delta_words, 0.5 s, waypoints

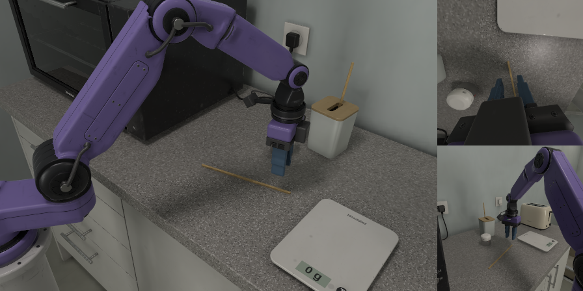R 141 519 662, 1 100 0, -45 0 -89, 31. Camera 596, 0 58 82, 100 -1 0

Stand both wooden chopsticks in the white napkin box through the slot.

R down 63 tipaway 0
